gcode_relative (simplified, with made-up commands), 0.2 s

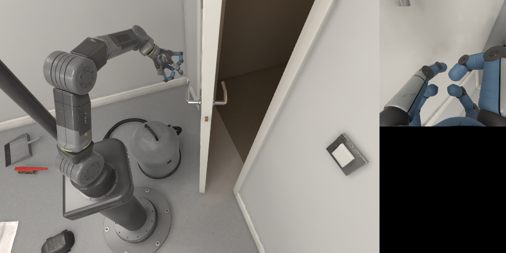R 481 340 988, 63 -19 -75, -33 81 -48, 7, tips 0 0 146, 23 0 108, 0 23 108, -23 0 108. Camera 306 -423 1719, 14 53 -84, 95 -30 -3

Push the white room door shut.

G91 G1 X4.4 Y-19.9 Z43.4 A1.2 B-5.1 C-2.9 S6.5
